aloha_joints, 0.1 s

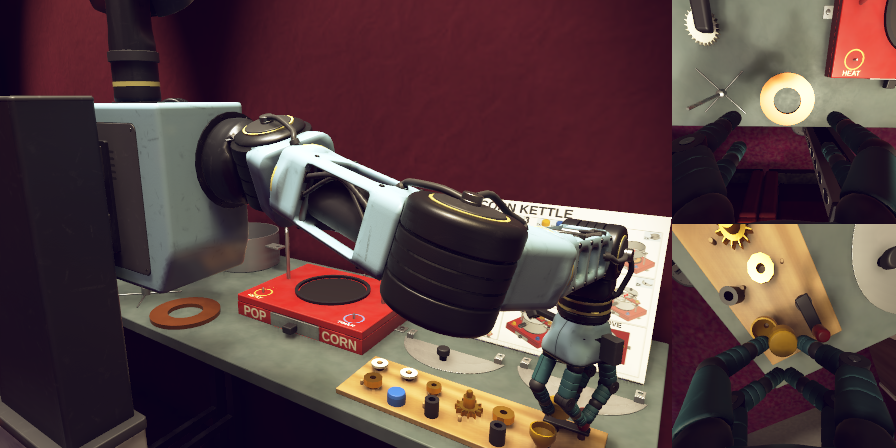R joints 109 117 -120 108 78 -80 24, 273 -551 902, 1 0 -100, 86 -50 1, 24, tips 19 -21 130, 19 19 131, -19 6 127, -19 -6 127. L joints 91 85 -80 138 -82 97 -36, 323 278 1053, 0 0 -100, -1 -100 0, 85, tips 19 51 131, 19 -51 131, -19 -50 131, -19 50 131. Torso joints 738. Base. Camera -364 -626 1301, 79 56 -25, 57 -82 -1
[1.591, 1.480, -1.402, 2.415, -1.427, 1.696, -0.632, 0.76, 0.019, 0.051, 0.131, 0.019, -0.051, 0.131, -0.019, -0.050, 0.131, -0.019, 0.050, 0.131, 1.896, 2.047, -2.090, 1.886, 1.355, -1.394, 0.424, 0.22, 0.019, -0.021, 0.130, 0.019, 0.019, 0.131, -0.019, 0.006, 0.127, -0.019, -0.006, 0.127, 0.738, 0.000, 0.000, 0.000]

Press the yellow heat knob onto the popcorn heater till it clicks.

[1.591, 1.480, -1.402, 2.414, -1.426, 1.696, -0.633, 0.76, 0.019, 0.051, 0.131, 0.019, -0.051, 0.131, -0.019, -0.051, 0.131, -0.019, 0.051, 0.131, 1.896, 2.022, -2.121, 2.087, 1.320, -1.414, 0.650, 0.08, 0.019, -0.011, 0.127, 0.019, 0.001, 0.124, -0.019, 0.002, 0.125, -0.019, -0.002, 0.125, 0.738, 0.000, 0.000, 0.000]
